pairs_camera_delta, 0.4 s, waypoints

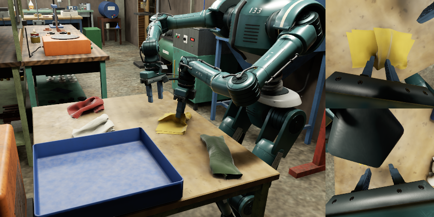R -30 -45 1254, 9 95 30, -67 28 -68, 50. L 71 19 1216, -15 90 41, 38 -33 86, 30. Base. Camera 518, 2 -93 -37

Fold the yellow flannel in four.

R: position x=+4 y=-2 z=+5 rotation rx=+3.8 ry=+5.4 rz=+6.8 | L: position x=+3 y=-3 z=-4 rotation rx=+0.0 ry=-0.9 rz=-0.4 grip=+20 | base forward=+0 left=+0 turn_left=+0.0
